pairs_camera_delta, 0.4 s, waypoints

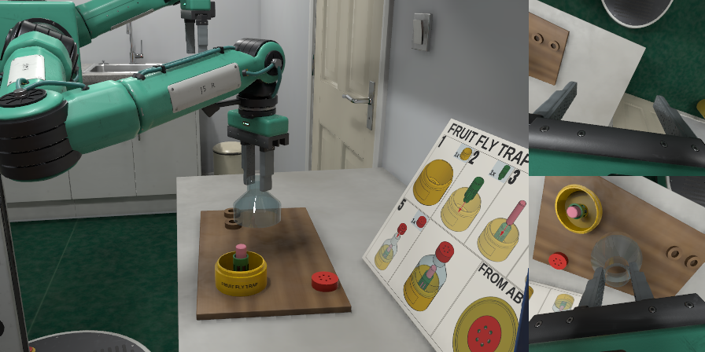R -12 8 939, 0 95 32, -65 -24 72, 35. L -163 -301 1276, -1 95 31, -35 -29 89, 110. Camera 461, 0 -95 -31

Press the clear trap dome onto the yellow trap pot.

R: position x=-25 y=+18 z=-94 rotation rx=-0.8 ry=+0.0 rz=+0.4 grip=-11 | L: position x=+0 y=-1 z=+0 rotation rx=+0.0 ry=+0.1 rz=+0.0
